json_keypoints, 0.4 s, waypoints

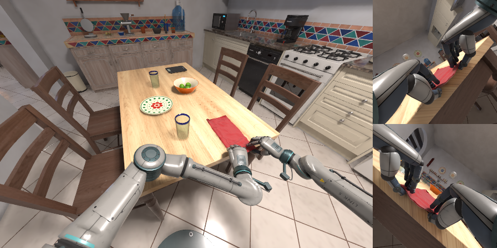R 504 -345 16, 53 38 -76, 62 44 65, 9, tips 15 34 122, 21 58 122, 4 57 123, -13 58 120, -27 61 107. L 470 -261 12, 63 -11 -77, -76 12 -64, 8, tips 15 -36 122, 21 -60 122, 4 -57 123, -13 -58 120, -28 -61 107. Camera 133 -3 539, 73 -3 -69, -4 -100 0
{"right": {"points": [440.7, -391.2, 106.7, 495.2, -351.3, 6.5, 512.8, -338.7, 25.1], "thumb": [15.0, 34.3, 122.0], "index": [20.9, 58.4, 121.9], "middle": [4.1, 57.2, 123.0], "ring": [-12.7, 57.5, 119.7], "little": [-27.2, 61.2, 107.4]}, "left": {"points": [394.3, -247.9, 103.9, 460.0, -259.2, 3.2, 480.9, -262.5, 20.9], "thumb": [15.2, -35.9, 122.2], "index": [21.1, -59.8, 122.2], "middle": [4.0, -57.1, 123.1], "ring": [-12.6, -57.5, 119.5], "little": [-27.7, -61.3, 107.4]}}

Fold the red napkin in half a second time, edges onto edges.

{"right": {"points": [440.2, -391.6, 106.1, 497.3, -349.8, 8.6, 509.6, -341.0, 21.7], "thumb": [15.2, 42.1, 122.1], "index": [21.0, 54.6, 121.0], "middle": [4.1, 49.0, 123.1], "ring": [-12.8, 48.1, 119.8], "little": [-27.3, 57.2, 107.5]}, "left": {"points": [394.0, -246.5, 103.2, 462.6, -258.2, 5.0, 477.7, -260.6, 17.9], "thumb": [15.2, -43.8, 122.2], "index": [21.1, -55.8, 121.2], "middle": [3.9, -47.9, 123.1], "ring": [-12.6, -49.4, 119.6], "little": [-27.7, -58.9, 107.4]}}
